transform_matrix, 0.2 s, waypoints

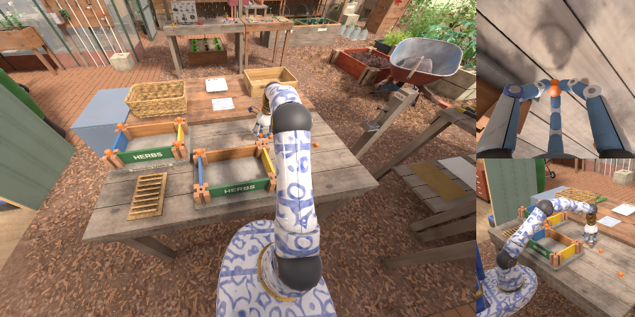R 654 -24 69, 9 7 -99, 37 -93 -3, 17, tips 0 -17 146, 13 7 146, -15 9 146. Base. Camera 17 146 642, 64 -4 -77, -7 -100 0
matrix: 0.924 0.371 0.094 0.654 0.366 -0.928 0.070 -0.024 0.113 -0.030 -0.993 0.069; gripper: 0.017; thumb: 0.000 -0.017 0.146; index: 0.013 0.007 0.146; middle: -0.015 0.009 0.146
base: 0.000 0.000 0.000

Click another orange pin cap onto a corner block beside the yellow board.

matrix: 0.924 0.371 0.092 0.654 0.366 -0.928 0.070 -0.024 0.111 -0.031 -0.993 0.071; gripper: 0.002; thumb: 0.000 0.005 0.133; index: -0.012 -0.006 0.128; middle: 0.014 -0.007 0.126
